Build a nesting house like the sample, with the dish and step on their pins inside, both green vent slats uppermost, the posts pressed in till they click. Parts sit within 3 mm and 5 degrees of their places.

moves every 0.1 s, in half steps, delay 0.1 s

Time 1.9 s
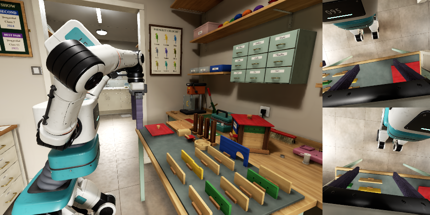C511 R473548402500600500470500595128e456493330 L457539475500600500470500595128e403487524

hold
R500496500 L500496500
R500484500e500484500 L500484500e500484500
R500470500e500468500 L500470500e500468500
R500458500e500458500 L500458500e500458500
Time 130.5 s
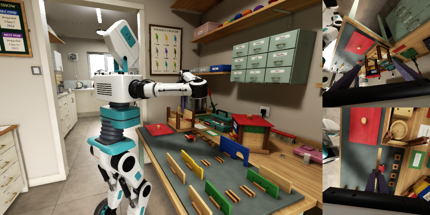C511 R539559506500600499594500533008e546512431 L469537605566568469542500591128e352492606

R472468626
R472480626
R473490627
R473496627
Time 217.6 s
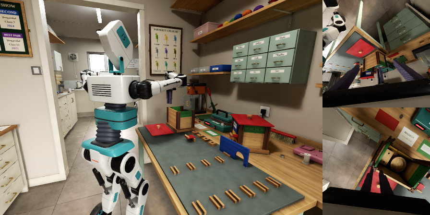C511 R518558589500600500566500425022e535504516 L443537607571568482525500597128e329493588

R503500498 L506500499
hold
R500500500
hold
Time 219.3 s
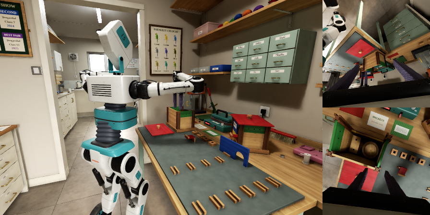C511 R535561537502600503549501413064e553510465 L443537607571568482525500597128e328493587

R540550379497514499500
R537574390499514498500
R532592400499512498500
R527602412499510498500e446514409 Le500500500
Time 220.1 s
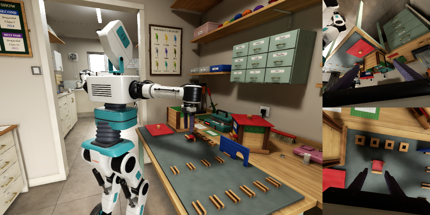C511 R548592496504600502534500406064e536518420 L443537607571568482525500597128e328493587

R502510499
hold
hold
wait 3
R500538500
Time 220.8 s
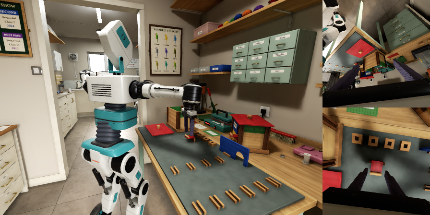C511 R549596495504600502533500406064e536517420 L443537607571568482525500597128e328493587

R500570500499500498500
R500558500
R501528502
hold
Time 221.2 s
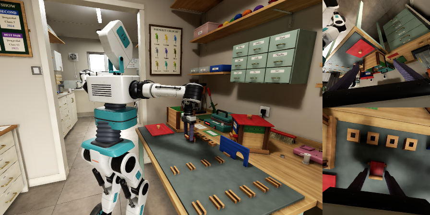C511 R549606495505600501533500406064e538517423 L443537607571568482525500597128e328493587

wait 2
R500500500500500500460
R500500500500500500460
R500500500500500500460
hold
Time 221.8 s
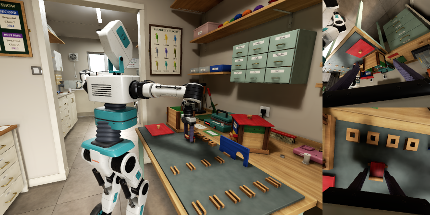C511 R549608495505600502533500406064e538517423 L443537607571568482525500597128e328493587

hold
R500500500500500500460
R500500500500500500490
R500500500500502500490
R500488500500502500490
R500468500
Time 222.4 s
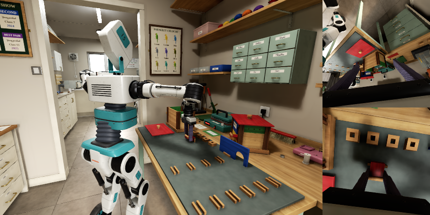C511 R549607495505600501533500406047e538517423 L443537607571568482525500597128e328493587

R501432502500498500500
R501398506500494500500e488508488
R502392522499480503500
R503404545496456505500
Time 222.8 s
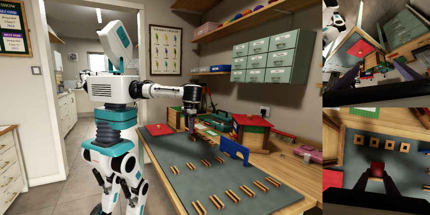C511 R549591496505600502536500407047e536517421 L443537607571568482525500597128e328493587

R505418564494438506500
R505422576494428506500
R506422578494424506500
R507422579494422506500
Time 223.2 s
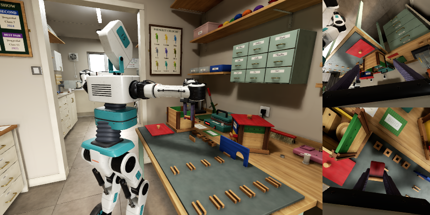C511 R550572510500600499575499434047e544516434 L443537607571568482525500597128e328493587

R509430578493422504500
R508446577492424502500e522470601
R508466577493424500500e514474599
R511486577495424499500e507484591
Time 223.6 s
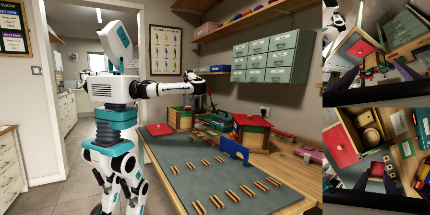C511 R552559527499600493599500486047e552511457 L443537607571568482525500597128e328493587

R511500577493424500500e501486588
R513502578494422497500
R513500578494422494500e490480578
R513500578494422494500e485476574
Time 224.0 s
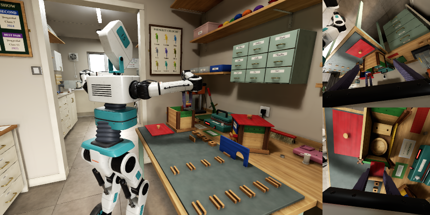C511 R554558544505599488590501543047e552508477 L443537607571568482525500597128e328493587

R513502581496424493500e482480568
R514512582496424493500
R514524582498422492500
R514538582498422492500
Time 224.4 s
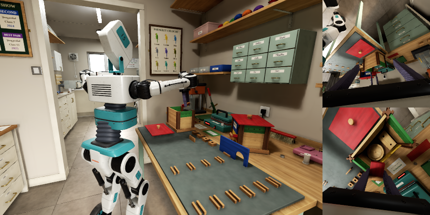C511 R557560562516598490552501586047e548504493 L443537607571568482525500597128e328493587

R514548582499422491500
R513554585500422493500
R513564581502426492500
R510578573502434492500
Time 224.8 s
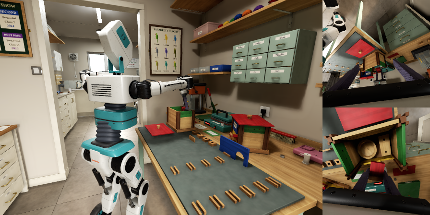C511 R559570580524597500496501600047e544507504 L443537607571568482525500597128e328493587

R506578554503452494500
R503566528503474498500
R502544511
R503520501502498499500
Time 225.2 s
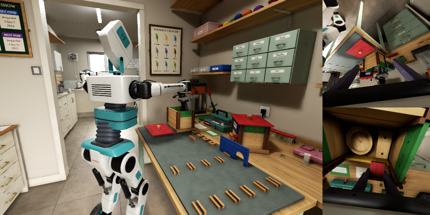C511 R560585590526596509467500594047e542515509 L443537607571568482525500597128e328493587

hold
hold
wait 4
R499504503
R499508505
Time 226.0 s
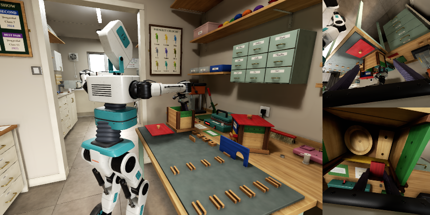C511 R561586590526596509466500594047e542516508 L443537607571568482525500597128e328493587

R498512504
R500514500
R500514500
R500512500
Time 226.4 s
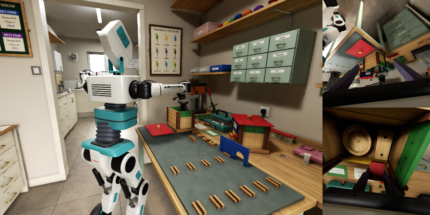C511 R560589590526596509466500594047e542517509 L443537607571568482525500597128e328493587

R503508501
R505502501
R506500503
hold
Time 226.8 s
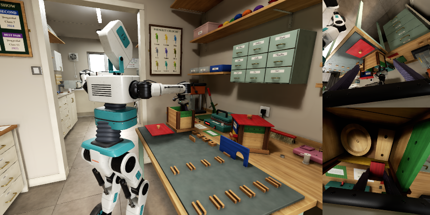C511 R561590590526596509466500594047e542518510 L443537607571568482525500597128e328493587

R503502501
R503504501499500503500
R503508501495500515500
R503512501490500527500
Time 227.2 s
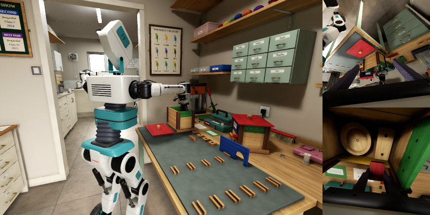C511 R562591591525596509466500594047e541518510 L443537607571568482525500597128e328493587

R501512502489500532500
R500512500489500529500
R498508501494500517500
R500504500497500506500
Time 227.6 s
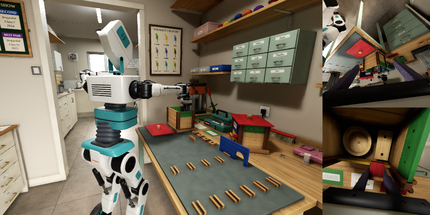C511 R562593591503600501466500594047e534521520 L443537607571568482525500597128e328493587

hold
hold
hold
hold
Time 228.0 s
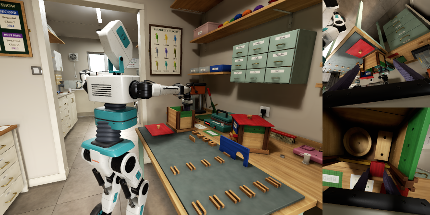C511 R562594591500600500466500594047e532521522 L443537607571568482525500597128e328493587

hold
hold
R502498499
hold
R500500500
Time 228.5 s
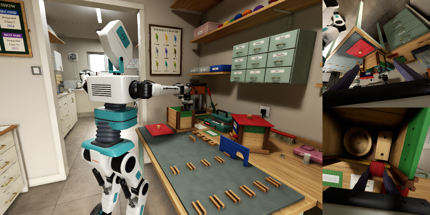C511 R562594591500600500466500594047e532521522 L443537607571568482525500597128e328493587

hold
R500502500
R500508500
R499514498
R499516498
R500512500
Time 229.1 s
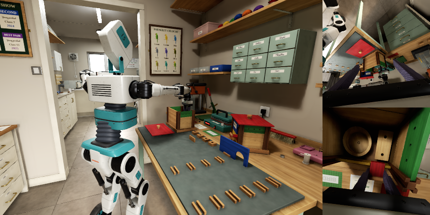C511 R562595591500600500466500594047e532522522 L443537607571568482525500597128e328493587

R499506503501500502500
hold
hold
R500500500500500500517
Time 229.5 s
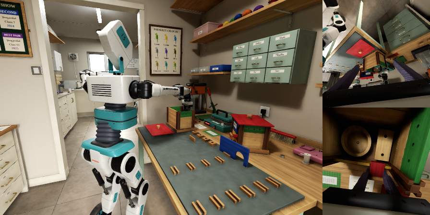C511 R562597591500600500466500594047e531523523 L443537607571568482525500597128e328493587

hold
hold
hold
hold
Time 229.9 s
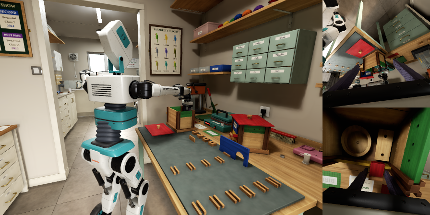C511 R562597591500600500466500594064e531523523 L443537607571568482525500597128e328493587

R500484500
R500462500
R502428499
R501398497
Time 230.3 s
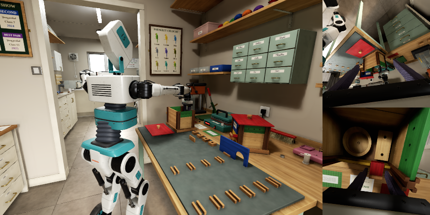C511 R562593591500600500466500594064e532521522 L443537607571568482525500597128e328493587

R504392479500506500500
R511408452500514500500
R520426421498524501500
R527436396498532501500
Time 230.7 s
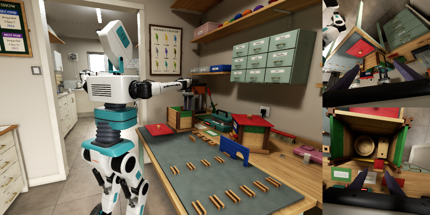C511 R563572586500600501471500596064e537511515 L443537607571568482525500597128e328493587

R529454381498536501500
R530474373499538503500
R530490371499538503500
R532500370498538501500
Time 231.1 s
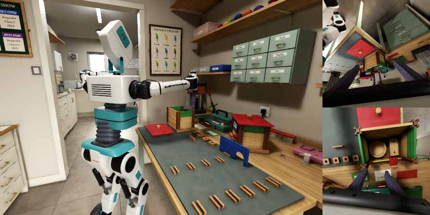C511 R569561562500600501496499600064e549508490 L443537607571568482525500597128e328493587

R532508370498540501500
R531514372499540503500
R531520372499538503500
R530524371498538501500
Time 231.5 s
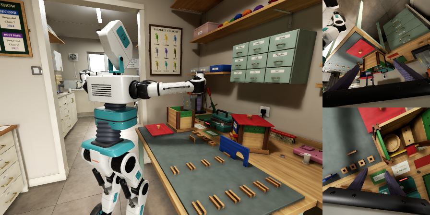C511 R576562534500600501525499597064e553511464 L443537607571568482525500597128e328493587

R530526371498540501500
R531526372498538501500
R532524374498538501500
R532524374498538501500
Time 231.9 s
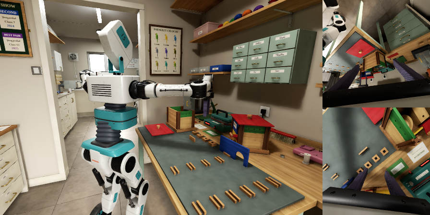C511 R583568506500600501552499585064e548515441 L443537607571568482525500597128e328493587

R530524373498538501500
R530524373498538501500e458512437
R531524372500538500500e458516444
R532524374499538498500e463514452
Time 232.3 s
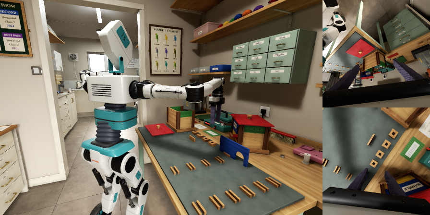C511 R590573478500600500575500567064e539518425 L443537607571568482525500597128e328493587

R531524375499538498500
R531526375497538499500
R526526399498530501500
R517528430500520500500
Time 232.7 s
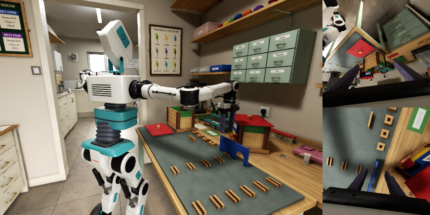C511 R597578450500600500591500542064e531519415 L443537607571568482525500597128e328493587

R510522462499512498500
hold
hold
hold
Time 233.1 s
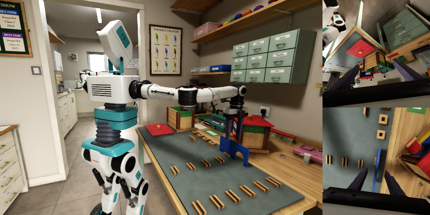C511 R600583440500600500595500533064e530519414 L443537607571568482525500597128e328493587

hold
R500500500
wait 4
R498500501
hold
hold
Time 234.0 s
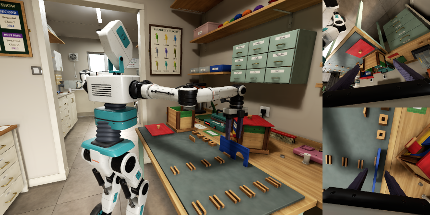C511 R599583441500600500594500533064e529519413 L443537607571568482525500597128e328493587

R500538500e497510499
R500570500e504512502
R500558500e500506500
R500526500e500504500
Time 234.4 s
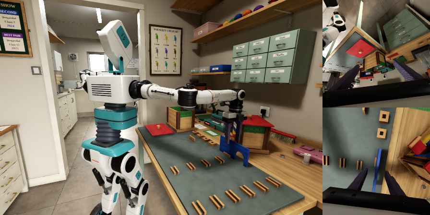C511 R599590441500600500594500533064e529521414 L443537607571568482525500597128e328493587

R498508501
hold
R500500500
hold
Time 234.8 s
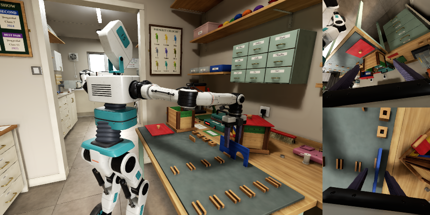C511 R599594441500600500594500533064e529521414 L443537607571568482525500597128e328493587

R500500500500500500460
R500500500500500500460
R500500500500500500460
R500500500500500500460
R500500500500500500466
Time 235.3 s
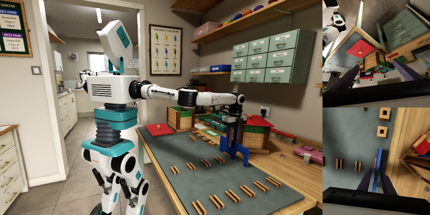C511 R599594441500600500594500533025e529521414 L443537607571568482525500597128e328493587

hold
hold
hold
R500496500
R500478500
